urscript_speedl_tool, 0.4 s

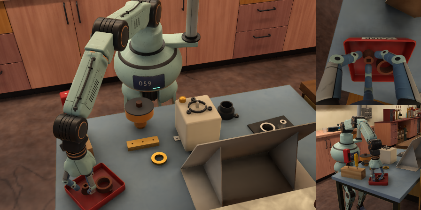R -264 855 690, -1 100 0, 97 1 23, 35, tips 0 -25 146, 22 13 147, -22 13 147. Base. Camera 886, -2 61 79, 100 3 0

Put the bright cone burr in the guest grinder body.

speedl(in_tool([0.001, 0.001, -0.136, 0.00, 0.00, 0.05]), a=5)
rq_move(187)
set_thumb([0.000, -0.005, 0.000])
set_index([0.000, 0.000, 0.000])
set_middle([0.000, 0.000, 0.000])
set_base([0.000, 0.000, 0.000])
